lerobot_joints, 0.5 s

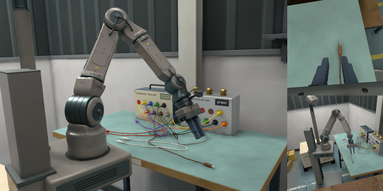R joints -25 28 -53 131 -13 16 73, 422 -239 116, 8 -50 -86, -99 -14 -1, 23. Torso joints 573. Base. Camera -335 -818 450, 63 76 -18, 77 -64 -4
{"j1.pos": -25.3, "j2.pos": 28.4, "j3.pos": -53.5, "j4.pos": 130.7, "j5.pos": -13.2, "j6.pos": 15.8, "j7.pos": 73.0, "grip.pos": 21, "t1.pos": 572.6, "forward.pos": 0.0, "left.pos": 0.0, "turn_left.pos": 0.0}

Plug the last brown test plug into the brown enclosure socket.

{"j1.pos": -20.4, "j2.pos": 33.7, "j3.pos": -50.1, "j4.pos": 131.3, "j5.pos": -9.8, "j6.pos": 11.7, "j7.pos": 74.5, "grip.pos": 21, "t1.pos": 572.6, "forward.pos": 0.0, "left.pos": 0.0, "turn_left.pos": 0.0}
